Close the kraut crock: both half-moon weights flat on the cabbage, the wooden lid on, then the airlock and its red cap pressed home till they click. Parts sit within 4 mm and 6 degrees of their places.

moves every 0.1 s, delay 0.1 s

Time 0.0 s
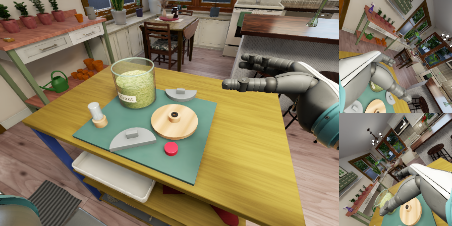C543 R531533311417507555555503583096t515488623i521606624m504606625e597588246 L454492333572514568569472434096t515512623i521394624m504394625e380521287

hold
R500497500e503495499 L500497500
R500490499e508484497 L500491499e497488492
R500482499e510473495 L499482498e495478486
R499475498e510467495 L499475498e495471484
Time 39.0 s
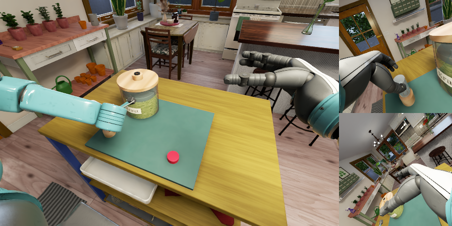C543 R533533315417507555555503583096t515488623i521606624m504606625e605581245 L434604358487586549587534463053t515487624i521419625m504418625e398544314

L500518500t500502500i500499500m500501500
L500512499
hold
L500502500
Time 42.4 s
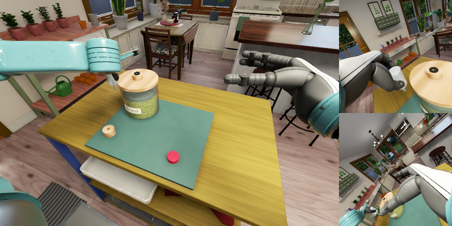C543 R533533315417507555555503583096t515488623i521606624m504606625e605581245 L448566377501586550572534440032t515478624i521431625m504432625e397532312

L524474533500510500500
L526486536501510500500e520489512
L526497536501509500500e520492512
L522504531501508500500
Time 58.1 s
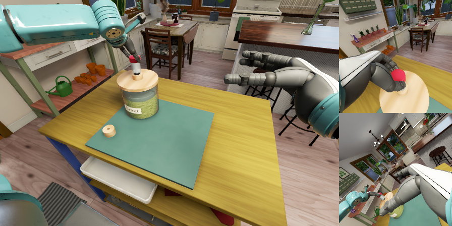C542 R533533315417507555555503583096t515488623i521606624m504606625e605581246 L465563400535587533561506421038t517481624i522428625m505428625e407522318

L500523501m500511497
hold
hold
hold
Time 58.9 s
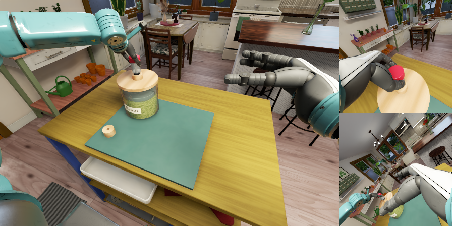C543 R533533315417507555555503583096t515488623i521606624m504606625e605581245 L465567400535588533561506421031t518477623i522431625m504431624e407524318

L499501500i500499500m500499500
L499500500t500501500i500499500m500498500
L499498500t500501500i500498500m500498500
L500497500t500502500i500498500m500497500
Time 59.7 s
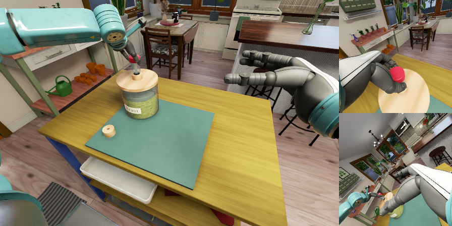C543 R533533315417507555555503583096t515488623i521606624m504606625e605581245 L464566400534588532561505421048t518485624i522422625m504423624e407523317

L501479500497500503500
L501480501496500504500e511485501
L501485501497500505500
L501491501497500505500m500499500
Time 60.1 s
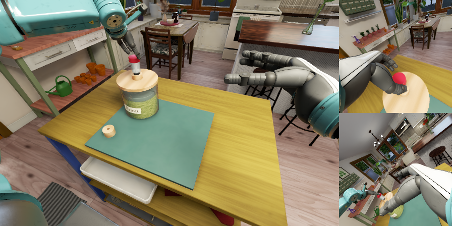C543 R533533315417507555555503583096t515488623i521606624m504606625e605581245 L465557400531591529561504421059t515491624i521416625m504417625e410519318

L501497500
hold
hold
L500500500500499500500t500497500i500503500m500502501
L500500501499499501500t500495500i500505500m500505501
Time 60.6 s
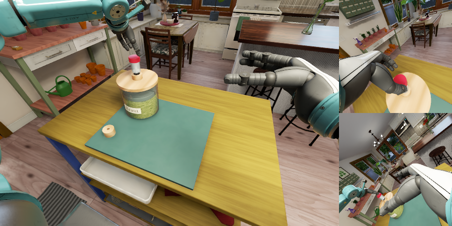C543 R533533315417507555555503583096t515488623i521606624m504606625e605581245 L465555400527593526560505420059t515491625i521416625m504416625e412516318

L500501501498500502500i500505500m500505500
L500502500498500503500t500496500i500505500m500505500
L500502500498500504500t500496500i500505500m500505500
L500502500497500504500t500496500i500505500m500505500
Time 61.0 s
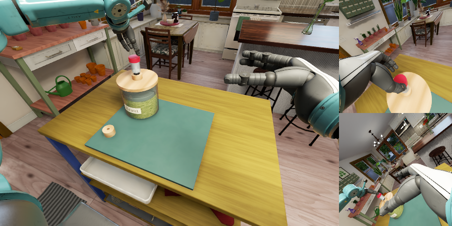C543 R533533315417507555555503583096t515488623i521606624m504606625e605581245 L465555400525594525561505421050t515486625i521421625m504421625e414516319

L501502501497500503500t500496500i500505500m500505500
L501502500497500503500t500496500i500505500m500505500
L500501500498499504500t500496500i500505500m500505500
L500501500498499504500t500495500i500505500m500505500
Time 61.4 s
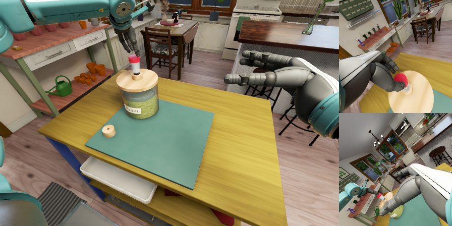C543 R533533315417507555555503583096t515488623i521606624m504606625e605581245 L465556400520596521561505421038t515481625i521428625m504428625e417515320

L501501501497500504500t500495500i500505500m500505500
L501501501497500503500t500495500i500505500m500505500
L500502500497500503500t500495500i500505500m500505500
L500502500498500503500t500495500i500505500m500505500
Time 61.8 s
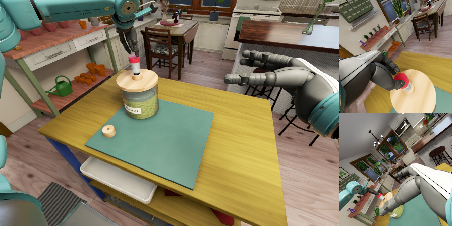C543 R533533315417507555555503583096t515488623i521606624m504606625e605581245 L465556400514597517561505421026t516476625i521435625m504434626e420514321

L501502500498500504500t500495500i500505500m500506500
L501501500497500504500t499495500i500505500m500506500
L500501500497500503500t499494500i500505500m500506500
L500502501498500503500t500494500i500505500m500506500
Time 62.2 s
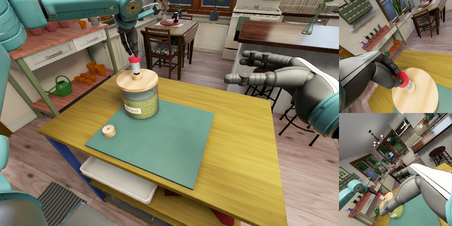C543 R533533315417507555555503583096t515488623i521606624m504606625e605581245 L465557400509599514561505421014t515470625i521441626m504441626e423514322

L500504501498499503500t500494500i500506500m500506500
L500507500t500494500i500506500
L501510499499500501500t500494500
L501514499
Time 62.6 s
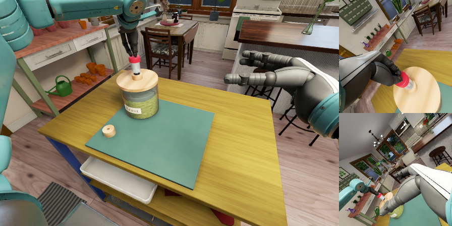C543 R533533315417507555555503583096t515488623i521606624m504606625e605581245 L464558400505599511561506421000t515463625i521447626m504449625e425514322

L500518500t501488496i499508497m500505498
L500522500t502480491i498513494m500508496
L499524501t503473487i498518491m500510495
L497525503t504474487i498519490m501508496
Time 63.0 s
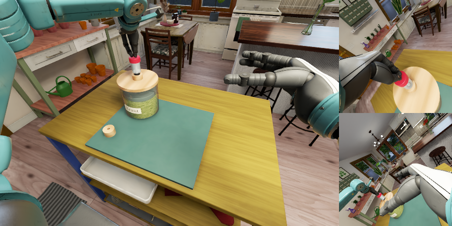C542 R533533315417507555555503583096t515488623i521606624m504606625e605581246 L465559400506599512560506421000t515457624i521450626m504451624e425514324

Lm501507497
Li498519491
Li497518491
hold
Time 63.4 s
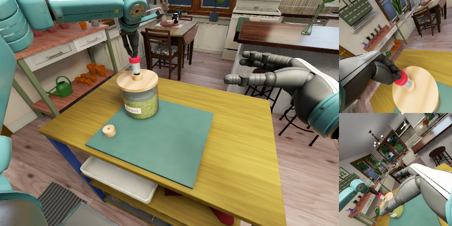C542 R533533315417507555555503583096t515488623i521606624m504606625e605581246 L465559400506599513561506421000t515456623i522450625m504453623e425514324

hold
L496514504t503482492i498512494m501500500
L496505504t501511503i500486503m499476506
L496500504t499540504i501462504m498453506
L497495501t499548502i502448500m500450504
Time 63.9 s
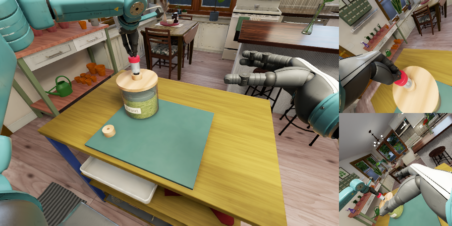C543 R533533315417507555555503583096t515488623i521606624m504606625e605581245 L465558400505599511561505421000t515459624i521444627m504444625e425514323

L496490497501500499500t500548497i500460496m501458499
L492483494503500498500t501534492i499479495m501481496
L482481487505501496500t501514496i499493498m500491497
L473483479507501494500t500503499m500497499
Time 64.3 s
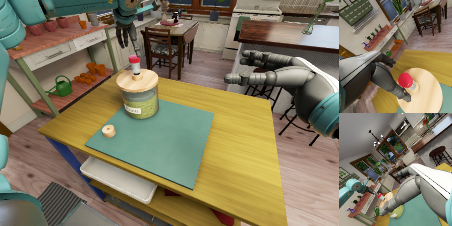C543 R533533315417507555555503583096t515488623i521606624m504606625e605581245 L462553398507599513561506421096t515513622i521395625m504395626e423512321

L464487472510501492500t500498501
L461491469512501491500t500498501
L463494470511501491500
L468495474509501493500
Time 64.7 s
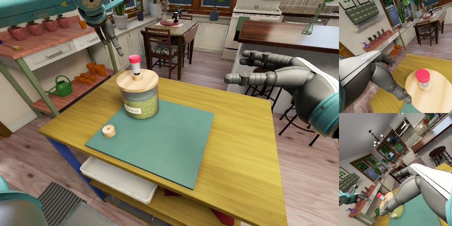C543 R533533315417507555555503583096t515488623i521606624m504606625e606581245 L450548389517595526560511421096t515513623i521394624m504393625e401517311

L477497481507501495500
L485498488504501497500
L493499495
L498500499500500499500
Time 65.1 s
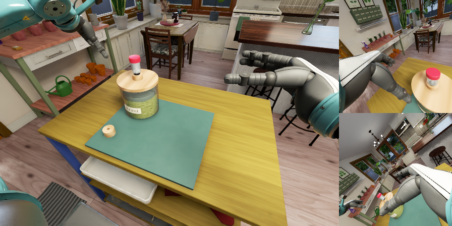C543 R533533315417507555555503583096t515488623i521606624m504606625e606581245 L439546380526590536560514421096t515512623i521394624m504393625e387529301

hold
hold
hold
hold
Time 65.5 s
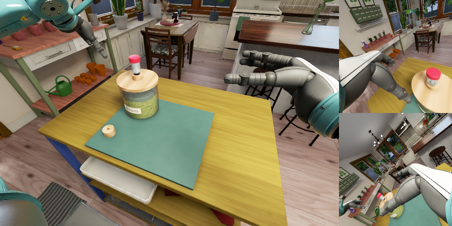C543 R533533315417507555555503583096t515488623i521606624m504606625e605581245 L439546380526590536560514421096t515512623i521394624m504393625e386529301

hold
hold
hold
hold
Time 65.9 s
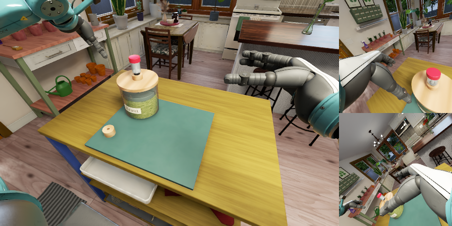C543 R533533315417507555555503583096t515488623i521606624m504606625e605581245 L439546380526590536560514421096t515512623i521394624m504393625e386529301

done
